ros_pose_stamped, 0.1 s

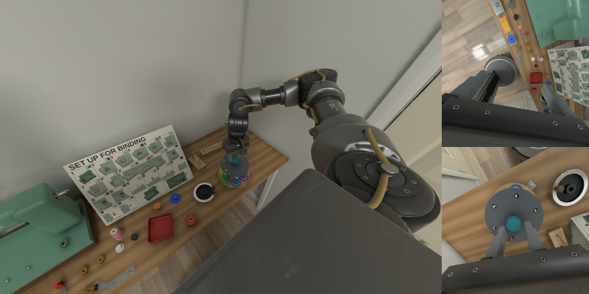R 452 -408 152, 0 0 -100, 20 98 0, 37. L 380 279 482, 0 0 -100, 78 -62 0, 110. Base. Camera 112 -51 748, 53 -43 -73, -63 -78 0
right_pose: {position: {x: 0.4523, y: -0.4078, z: 0.1518}, orientation: {x: 0.100, y: 0.995, z: 0.000, w: 0.002}}
right_gripper: {position: 0.0370}
left_pose: {position: {x: 0.3795, y: 0.2790, z: 0.4819}, orientation: {x: 0.900, y: 0.436, z: 0.001, w: 0.000}}
left_gripper: {position: 0.1100}
base: {forward: 0.0000, left: 0.0000, turn_left: 0.000}

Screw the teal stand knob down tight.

right_pose: {position: {x: 0.4795, y: -0.3951, z: 0.1766}, orientation: {x: 0.100, y: 0.995, z: -0.001, w: 0.001}}
right_gripper: {position: 0.0600}
left_pose: {position: {x: 0.3798, y: 0.2798, z: 0.4817}, orientation: {x: 0.900, y: 0.436, z: 0.000, w: 0.001}}
base: {forward: -0.0001, left: 0.0000, turn_left: 0.000}
